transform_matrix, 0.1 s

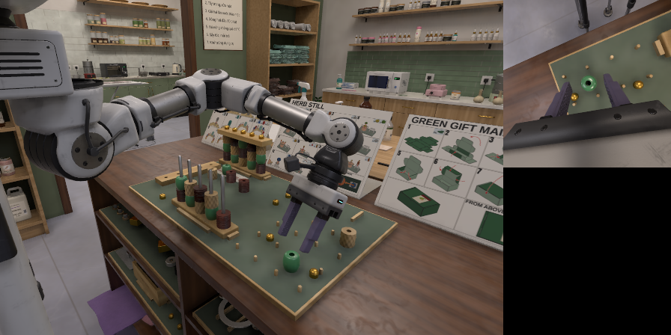R 541 -260 89, -49 9 -87, 17 99 0, 56. Base. Camera 137 -560 431, 64 68 -36, 73 -69 1
matrix: -0.855 0.167 -0.491 0.541 0.142 0.986 0.087 -0.260 0.499 0.005 -0.867 0.089; gripper: 0.056
base: 0.000 0.000 0.000

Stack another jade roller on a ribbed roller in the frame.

matrix: -0.855 0.167 -0.490 0.537 0.143 0.986 0.086 -0.260 0.498 0.004 -0.867 0.079
